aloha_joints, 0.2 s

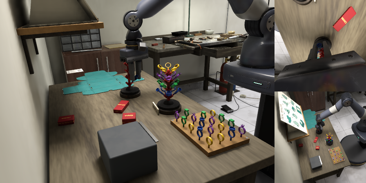R joints 21 52 72 -1 56 57, 556 -196 894, 0 -2 -100, 98 21 0, 21. Torso joints 521. Base. Camera 918 552 1151, -41 -84 -36, -89 46 -6
[0.371, 0.899, 1.252, -0.016, 0.984, 0.994, 0.19, 0.521, 0.000, 0.000, 0.000]

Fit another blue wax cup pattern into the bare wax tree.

[0.378, 0.907, 1.249, -0.016, 0.978, 0.987, 0.18, 0.521, 0.000, 0.000, 0.000]
